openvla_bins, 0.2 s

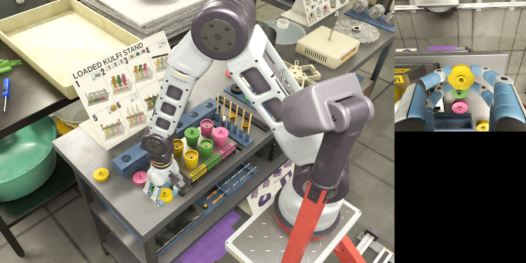R -100 192 1138, 0 71 70, -71 49 -50, 34, tips 19 -23 146, 18 27 146, -18 26 145, -18 -23 146. Camera 992, 0 -71 -70

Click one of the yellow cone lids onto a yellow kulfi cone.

129 99 103 128 128 128 38 128 129 128 128 126 127 128 126 128 128 130 128
